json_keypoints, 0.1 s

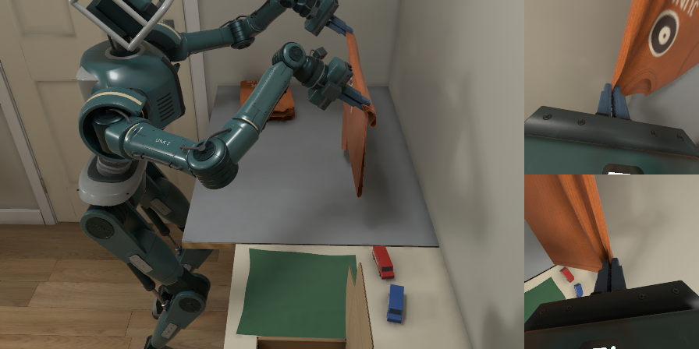R 630 -173 1194, 84 1 -54, 54 0 84, 4. L 631 253 1196, 84 -1 -54, -54 -1 -84, 4. Base. Camera 449 -1235 1799, -4 79 -61, 100 4 -2
{"right": {"points": [528.9, -174.6, 1258.6, 623.6, -173.2, 1184.0, 636.3, -173.3, 1203.9]}, "left": {"points": [529.7, 254.3, 1260.8, 624.5, 253.4, 1186.3, 637.4, 253.5, 1206.4]}, "base": [0.0, 0.0, 0.000]}

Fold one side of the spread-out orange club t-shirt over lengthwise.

{"right": {"points": [529.0, -173.6, 1263.3, 625.6, -173.1, 1191.4, 636.2, -173.2, 1208.3]}, "left": {"points": [530.3, 255.2, 1266.1, 625.6, 254.4, 1192.3, 638.2, 254.5, 1212.3]}, "base": [-0.1, 0.1, 0.000]}
